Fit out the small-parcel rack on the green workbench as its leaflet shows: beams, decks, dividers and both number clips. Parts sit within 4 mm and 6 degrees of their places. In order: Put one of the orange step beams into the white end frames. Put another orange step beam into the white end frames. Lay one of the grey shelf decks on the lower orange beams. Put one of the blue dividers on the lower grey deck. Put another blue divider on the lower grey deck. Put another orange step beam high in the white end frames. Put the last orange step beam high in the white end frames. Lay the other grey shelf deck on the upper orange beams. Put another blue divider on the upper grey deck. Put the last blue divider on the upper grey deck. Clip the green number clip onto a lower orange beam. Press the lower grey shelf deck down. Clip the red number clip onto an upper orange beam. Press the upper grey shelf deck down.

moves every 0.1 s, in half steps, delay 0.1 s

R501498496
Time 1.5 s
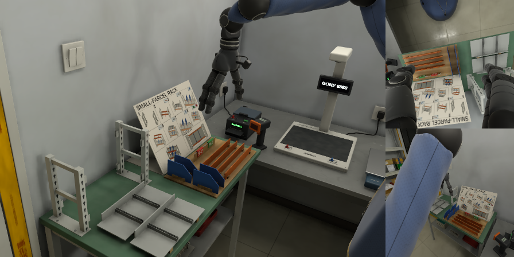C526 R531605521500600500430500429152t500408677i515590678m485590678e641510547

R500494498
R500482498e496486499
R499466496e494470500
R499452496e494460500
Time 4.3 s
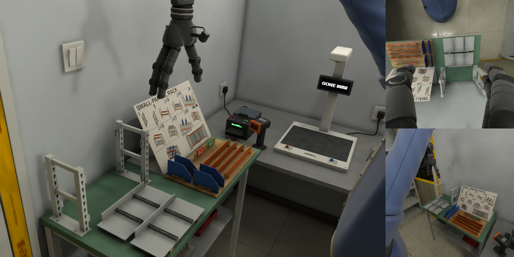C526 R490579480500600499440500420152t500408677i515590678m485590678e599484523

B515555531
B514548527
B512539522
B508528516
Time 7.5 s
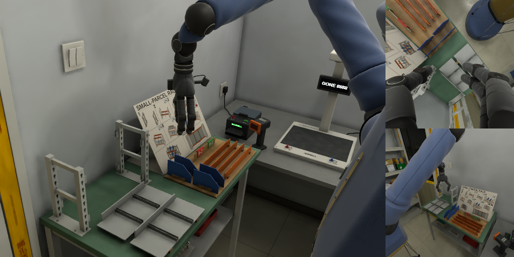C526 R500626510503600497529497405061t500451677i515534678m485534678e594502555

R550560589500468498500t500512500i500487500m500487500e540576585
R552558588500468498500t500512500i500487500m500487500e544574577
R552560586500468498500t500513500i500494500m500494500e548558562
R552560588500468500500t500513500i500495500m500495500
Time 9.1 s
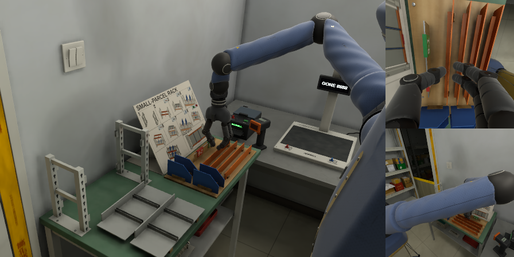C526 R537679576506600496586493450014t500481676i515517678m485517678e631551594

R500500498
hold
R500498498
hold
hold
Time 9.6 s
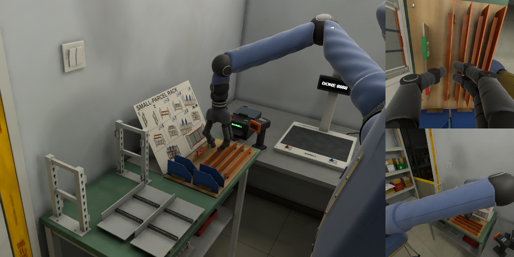C526 R537679576506600496586493450015t500481676i515518678m485518678e631552594

hold
hold
hold
R501494494
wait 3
R501508496
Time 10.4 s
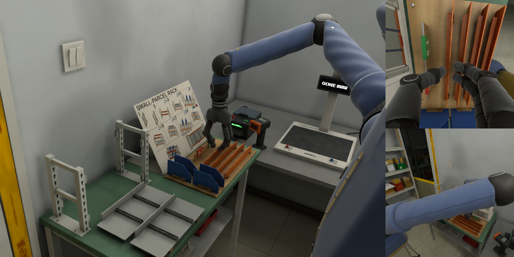C526 R537679576506600497586493450015t500481676i515518678m485518678e632552594

R501520494
R501526494
R501522494
R501512494500500500500
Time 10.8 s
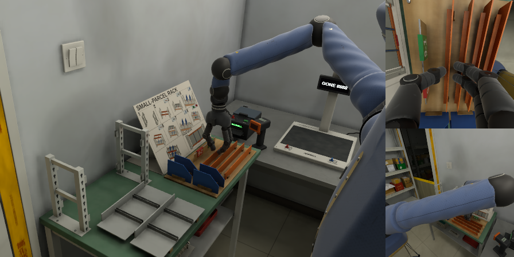C526 R537683575506600497586493450015t500481676i515518678m485518678e630554594

hold
hold
Rt500512498i500489497m500489497
hold
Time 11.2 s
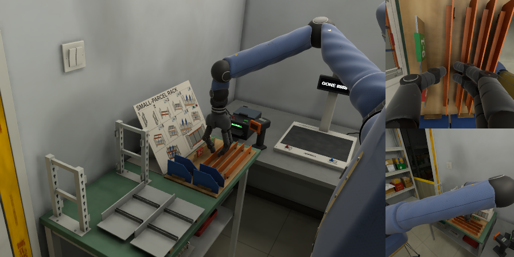C526 R537685575506600496586493450014t500481676i515517678m485517678e630555595

hold
Rt500506499i500493498m500493498
Rt500509498i500490497m500490497
Rt500512496i500487495m500487495
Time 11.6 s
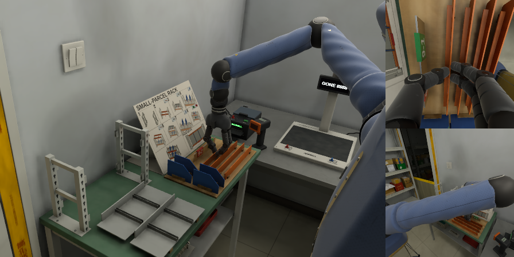C526 R537685575506600496586493450000t500489676i515510677m485510677e630555595

Rt500515494i500484494m500484494
Rt500517492i500483492m500483492
R500498498t500519490i500483491m500483491
hold
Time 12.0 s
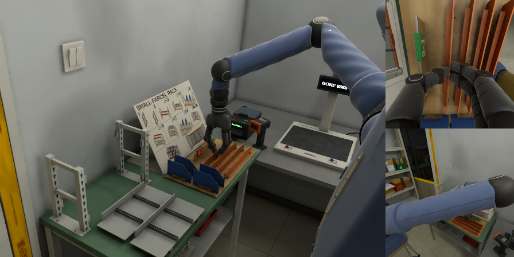C526 R537685575506600496586493450000t500489677i515508677m485508677e630555595

hold
hold
R500480498
R501460496
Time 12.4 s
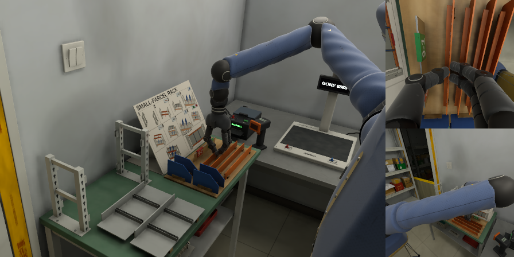C526 R537685575506600496586493450000t500489676i515508677m485508677e630555595

R502432492501500504500e522472493
R501412488504500507500
R493408478506500508500
R483424463505500505500
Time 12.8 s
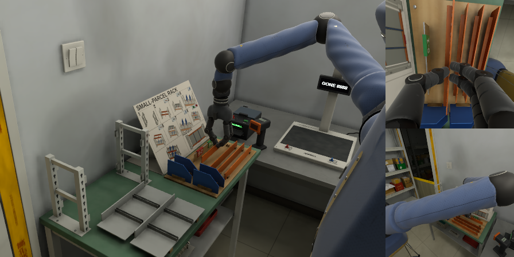C526 R537670574502600499586497450000t500489676i515508677m485508677e637548593

R464450439503502503500e468472488
R447474416501502502500e436474484
R437490399500502500500e414480482
R433496392500504500500e403482477
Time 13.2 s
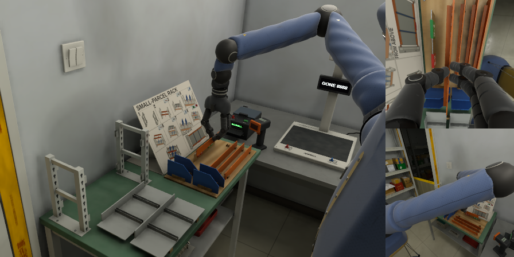C526 R528661560499600501586501449000t500489676i515508677m485508677e624541589

R431498390e399488474
R435500391498502501500e399490468
R435500391498504501500e400490464
R431500390e397496459
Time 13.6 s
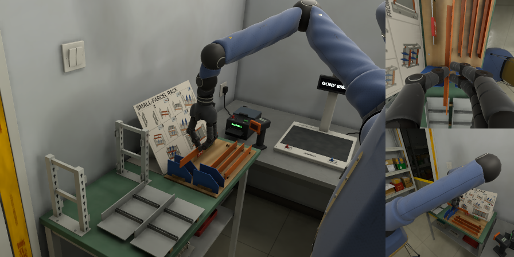C526 R513662536500600501585501447000t500489676i515508677m485508677e600537581

R430500393500504502500e396500455
R428502395e399502452
R423504398498504501500e398506445
R420508401498504500500e397512441
